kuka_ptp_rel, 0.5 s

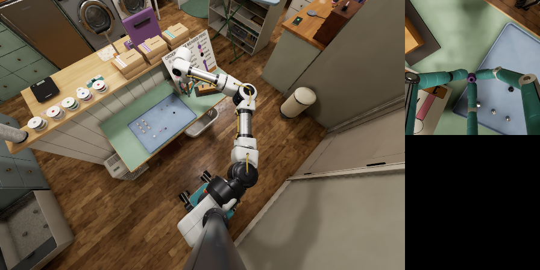R joints 102 53 -83 86 92 -100 -57, 664 -380 134, 0 1 -100, -2 100 1, 13, tips 0 -15 198, 10 6 198, -10 6 198. Torso joints 253. Base. Camera 130 -46 950, 27 -23 -93, -66 -75 0

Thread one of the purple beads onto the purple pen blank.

PTP_REL {A1 4.92, A2 -3.27, A3 -0.07, A4 -20.34, A5 -2.46, A6 -4.60, A7 -17.16}
GRIP(0.0)
SET_middle({middle_x 1.7, middle_y 0.6, middle_z -0.6})
SET_torso({t1 0.9})
